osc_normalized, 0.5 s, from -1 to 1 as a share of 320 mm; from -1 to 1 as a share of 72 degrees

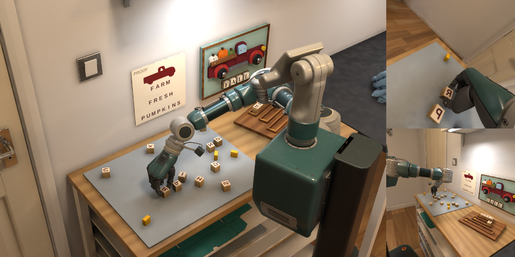R 502 13 36, 0 -1 -100, 13 99 0, 12, tips 15 26 124, 15 64 125, 6 43 74, -10 40 66, -21 39 59. Base. Camera -325 937 1220, 48 -64 -60, -80 -61 0

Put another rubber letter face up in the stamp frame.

[-0.001, -0.011, 0.100, 0.000, 0.002, -0.007, 1.00, 0.003, 0.027, -0.009, 0.006, -0.026, -0.008, 0.000, 0.001, -0.013, 0.000, -0.001, -0.015, 0.002, 0.000, -0.014, 0.000, 0.000, 0.000]
